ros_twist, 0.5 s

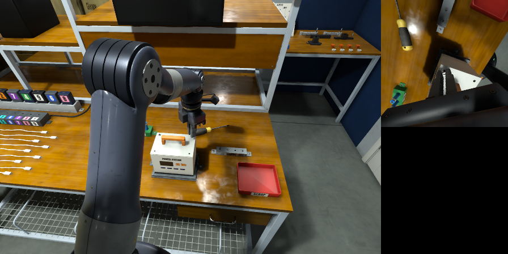R 543 -108 159, -2 1 -100, -79 -62 1, 8. Base. Camera -9 -187 710, 72 11 -68, 13 -99 -3

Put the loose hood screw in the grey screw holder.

twist: {linear: {x: 0.033, y: -0.119, z: 0.008}, angular: {x: 0.00, y: 0.00, z: -0.44}}
gripper: {position: 0.000}
cmd_vel: {linear: {x: 0.000, y: 0.000}, angular: {z: 0.000}}
